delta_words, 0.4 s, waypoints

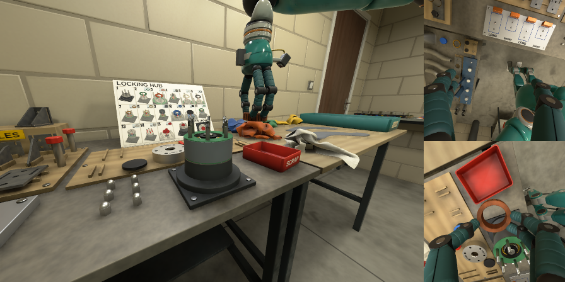R 101 18 361, 0 100 0, 21 0 -98, 48, tips 0 -34 145, 12 34 146, -12 28 146. L -460 -244 -172, 0 100 0, 77 0 64, 126, tips 0 75 145, 12 -74 147, -12 -74 147. Base. Head -40 15. Camera 1019, 0 26 97, 100 0 0

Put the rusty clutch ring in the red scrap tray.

R right 62 down 70 away 36 ccw 1 close 15t500522494i500483497m500482495 L right 0 tipaway 0 B500500500
